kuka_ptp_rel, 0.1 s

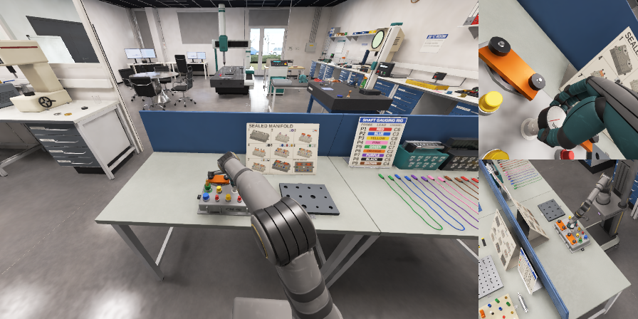R joints -43 29 -20 83 -19 40 44, 565 215 123, 1 -5 -100, 100 -9 1, 32, tips 14 15 104, 20 58 105, 5 60 104. Torso joints 512. Base. Camera 25 163 640, 81 4 -59, 5 -100 0

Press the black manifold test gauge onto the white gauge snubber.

PTP_REL {A1 0.24, A2 -0.45, A3 0.15, A4 -0.54, A5 0.19, A6 0.82, A7 -0.58}
GRIP(16.9)
